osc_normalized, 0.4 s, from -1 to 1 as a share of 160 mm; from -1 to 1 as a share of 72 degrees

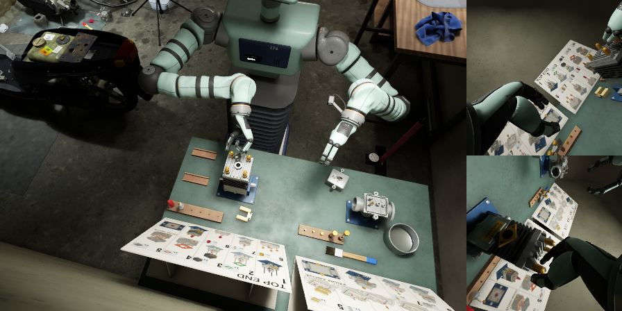R 537 -16 202, 73 -42 -54, 50 87 0, 13, tips 13 22 104, 13 57 105, 5 37 62. L 508 260 242, 41 -13 -90, -86 26 -43, 37, tips 12 -14 105, 17 -64 105, 4 -64 106. Base. Camera 933 93 969, -45 -12 -89, -24 97 -1

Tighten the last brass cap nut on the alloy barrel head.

[-0.001, -0.002, 0.002, 0.000, 0.000, 0.000, 0.87, -0.001, 0.031, 0.000, 0.001, -0.024, 0.000, 0.000, 0.000, 0.000, 0.000, 0.000, 0.000, 0.000, 0.000, 0.000, 0.08, 0.000, 0.000, 0.000, 0.000, 0.000, 0.000, 0.000, 0.000, 0.000, 0.000, 0.000, 0.000]
